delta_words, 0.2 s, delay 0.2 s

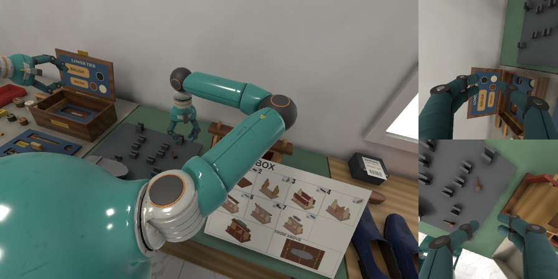R -34 533 604, 6 100 1, 96 -7 28, 31, tips 0 -25 145, 12 24 147, -12 24 146. L -465 373 687, 42 47 78, -8 87 -48, 32, tips 0 25 145, 12 -24 146, -12 -24 146. Base. Camera 711, 7 66 75, 99 -11 0

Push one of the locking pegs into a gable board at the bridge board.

R left 33 down 75 away 35 cw 13 tipright 1 open 1t500499500i500500500m500500500 L right 0 tipaway 0 open 1t500500500i500500500m500500500 B500500500
